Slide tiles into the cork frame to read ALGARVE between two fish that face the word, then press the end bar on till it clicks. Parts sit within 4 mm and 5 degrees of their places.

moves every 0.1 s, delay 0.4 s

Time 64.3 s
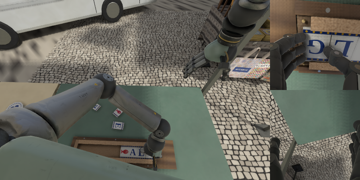C553 R569585334501600500403501524126t500425645i523574647m500574647r477574647e605497270 L522691281501600500400501505030t500524644i523476646m500476646r477476646e466587320 E514553

L498490500t500513501i500488500m500488500r500488500
L494485502500502500500t500515502m500489501r500489501
L487482505500505500500t500509501
L476485511500509500500
L465491516500514500500
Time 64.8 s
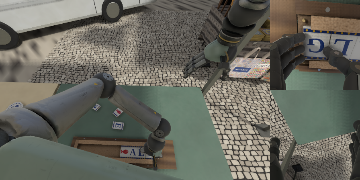C553 R569585334501600500403501524126t500425645i523574647m500574647r477574647e605497270 L522690281501600500400501505036t500526643i523473646m500472646r477472646e466587320 E514553

L454496522500519500500e456481516
L445499526499522500500e447478514
L439499528499524500500e438477510
L439499528500525499500e436476504
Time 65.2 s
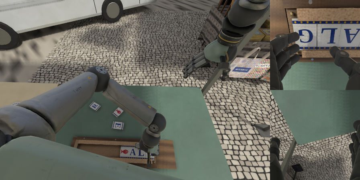C553 R569585334501600500403500524126t500425645i523574647m500574647r477574647e605497270 L514683285501600500401501516055t500537645i523464646m500464647r477464647e461582324 E514553

L438499529500526499500e428481495
L439500529500526500500e426487486
L438500530500526500500e427490477
L438500530500527500500e430490471
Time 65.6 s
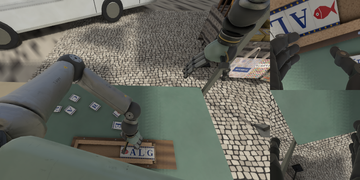C553 R570585334501600500403501524126t500425645i523574647m500574647r477574647e605497269 L490683297500600499412501548055t500537645i523464646m500464647r477464647e438573329 E514553

L437500530500527500500e439489468
L438499530500526500500e449489467
L439499531500526500500e457489468
L438500530501527500500e467488472
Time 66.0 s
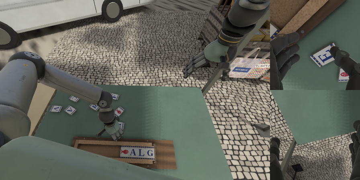C553 R570585334501600500403501524126t500425645i523574647m500574647r477574647e605497269 L463683310501600499437501578055t500537645i523464646m500464647r477464647e407567324 E514553

L440500529501526500500e474488476
L440499530500526500500e479493478
L439499530500527500500
L439500530500527500500
